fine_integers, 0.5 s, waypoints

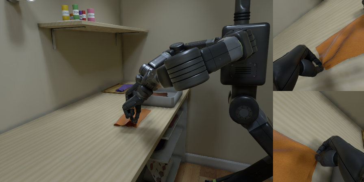R 543 12 822, -14 6 -99, 99 1 -13, 0, tips 16 49 122, 16 63 124, 7 45 62, -10 43 56, -22 42 51. L 431 261 839, -5 -10 -99, -99 -11 6, 0, tips 16 -39 125, 17 -52 126, 7 -45 63, -10 -43 56, -22 -42 51. Base. Camera 77 1053 1191, 38 -89 -24, -92 -39 -2
54261,1229,82236,-21107,-21329,777,0,1606,4886,12221,1625,6337,12407,665,4488,6246,-1036,4322,5594,-2200,4157,5084,43135,26079,83879,22669,-20220,475,0,1557,-3928,12511,1651,-5206,12580,663,-4496,6269,-989,-4286,5583,-2182,-4151,5113,0,0,0

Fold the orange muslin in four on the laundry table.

54260,1239,82226,-21103,-21327,782,57,1754,6361,11495,1831,4802,11900,667,4461,6309,-1075,4266,5548,-2160,4153,5086,42538,25692,82238,22096,-20519,144,0,1654,-5578,11837,1965,-3530,11914,665,-4470,6277,-997,-4308,5543,-2147,-4152,5120,0,3,-2
